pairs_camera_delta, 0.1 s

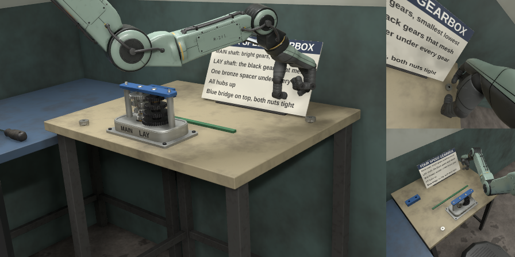R 275 -83 1504, 5 95 32, 87 -20 45, 22, tips 23 28 129, 22 85 131, 8 53 89, -13 48 80. Base. Camera 494, -6 -95 -32

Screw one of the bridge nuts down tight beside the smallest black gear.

position x=+33 y=+14 z=+1 rotation rx=+0.2 ry=+1.7 rz=-0.3 grip=-1 thumb thumb_x=+0 thumb_y=+0 thumb_z=+0 index index_x=+0 index_y=+0 index_z=+0 middle middle_x=+0 middle_y=+0 middle_z=+0 ring ring_x=+0 ring_y=+0 ring_z=+0 | base forward=+0 left=+0 turn_left=+0.0
